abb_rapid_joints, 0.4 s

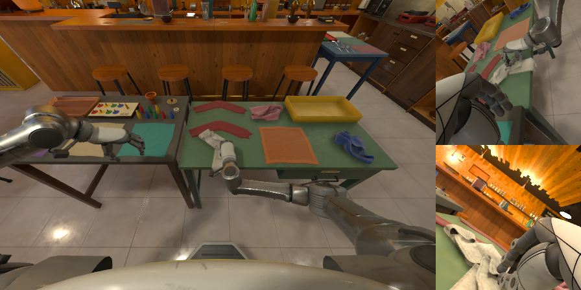R joints 34 27 -77 92 -45 -69 104, 634 -29 830, 67 4 -74, 74 3 67, 0, tips 18 45 132, 25 57 135, 7 57 134, -12 54 132. L joints 6 83 -9 134 93 -57 -16, 461 343 1000, 0 0 -100, -50 87 0, 69, tips 12 -8 134, 25 -94 135, 7 -93 135, -11 -94 131. Torso joints 762. Base. Head 0 50. Camera 131 2 1457, 64 0 -77, 0 -100 0
T_ROB_R: MoveAbsJ [33.7,27.3,-77.2,91.5,-44.9,-68.9,103.9], vmax, fine, tool0;
T_ROB_R: g_MoveTo 0.0;
T_ROB_R: Set_thumb [17.8,45.1,132.3];
T_ROB_R: Set_index [24.7,57.5,135.0];
T_ROB_R: Set_middle [6.7,56.9,134.3];
T_ROB_R: Set_ring [-11.5,54.5,131.7];
T_ROB_L: MoveAbsJ [6.2,82.8,-8.5,134.1,92.6,-57.1,-16.3], vmax, fine, tool0;
T_ROB_L: g_MoveTo 69.2;
T_ROB_L: Set_thumb [11.6,-8.1,134.1];
T_ROB_L: Set_index [25.0,-93.7,135.5];
T_ROB_L: Set_middle [6.6,-93.4,135.4];
T_ROB_L: Set_ring [-11.5,-94.2,131.4];
Set_torso [762.4];
Set_base [0.0,0.0,0.0];
Set_head [-0.1,49.9];

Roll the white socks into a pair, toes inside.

T_ROB_R: Set_thumb [17.9,50.3,130.9];
T_ROB_R: Set_index [23.4,51.4,133.4];
T_ROB_R: Set_middle [6.7,56.5,134.2];
T_ROB_R: Set_ring [-11.5,52.7,131.7];
T_ROB_L: g_MoveTo 69.3;
T_ROB_L: Set_thumb [11.4,-7.7,134.0];
T_ROB_L: Set_index [25.0,-94.1,135.5];
T_ROB_L: Set_middle [6.5,-93.3,135.5];
T_ROB_L: Set_ring [-11.4,-94.7,131.3];
Set_base [-0.1,0.0,0.0];
